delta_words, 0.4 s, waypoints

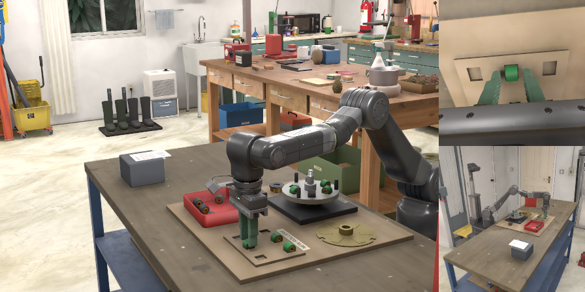R 50 581 1234, 0 100 0, -41 0 91, 33. Base. Camera 1705, -1 27 96, 100 3 0

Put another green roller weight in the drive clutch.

R right 1 down 5 cw 1 B500500500
